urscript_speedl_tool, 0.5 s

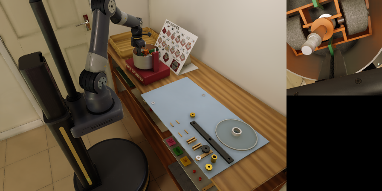R -79 670 1234, 0 100 0, 52 0 -86, 4. Base. Camera 841, -5 65 76, 100 7 0

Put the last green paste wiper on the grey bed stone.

speedl(in_tool([-0.001, 0.000, 0.002, 0.00, 0.00, 0.00]), a=5)
rq_move(215)
set_base([0.000, 0.000, 0.000])
